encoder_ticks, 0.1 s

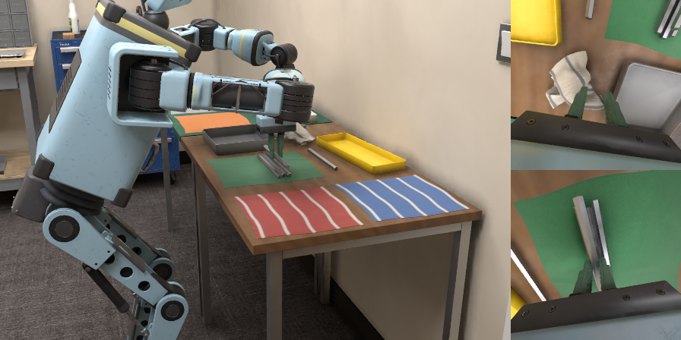R joints 111 16 -93 99 -98 86 -7, 457 -12 824, -1 0 -100, -100 -1 1, 14. L joints 126 38 -105 89 -84 80 -40, 568 220 875, 1 0 -100, -100 0 -1, 31. Torso joints 376. Base. Camera -102 -1614 1381, 28 90 -34, 95 -30 -1
3312,2228,988,3172,933,3023,1969,14,3486,2478,856,3062,1088,2953,1593,31,376,0,0,2048

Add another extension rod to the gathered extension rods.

3310,2225,985,3169,929,3023,1970,10,3486,2478,856,3061,1088,2953,1593,31,376,0,0,2048
